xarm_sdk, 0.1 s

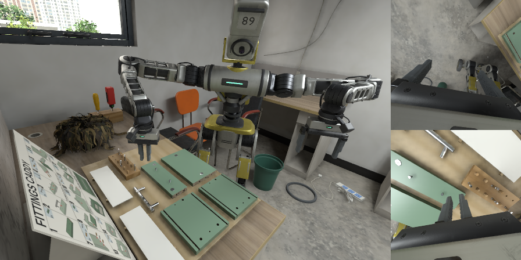R 423 -296 86, 0 1 -100, 22 -98 -1, 17. L 330 330 190, 0 0 -100, 0 -100 0, 110. Base. Camera 1017 34 533, -88 -20 -43, -24 97 6
right.set_servo_cartesian([423.0, -296.4, 86.4, -179.6, -0.2, 12.8])
right.set_gripper_position(128)
left.set_servo_cartesian([330.3, 330.0, 190.5, 179.9, 0.0, 0.1])
left.set_gripper_position(850)
base.move(0.0, 0.0, 0.0)

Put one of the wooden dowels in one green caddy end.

right.set_servo_cartesian([408.5, -346.2, 87.4, -180.0, 0.1, 12.4])
